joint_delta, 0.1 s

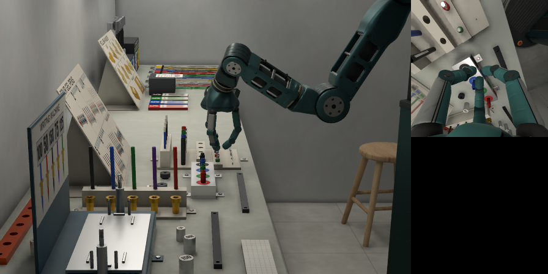R joints -69 23 99 -36 -100 -129, 299 385 92, 0 0 -100, -100 -8 0, 14, tips 0 -15 153, 13 8 152, -13 7 153. Torso joints 676. Base. Camera -1227 1226 564, 86 -45 -25, -46 -89 1

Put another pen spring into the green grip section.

R577471540531527438500t500500500i500500500m500500500 B500500500
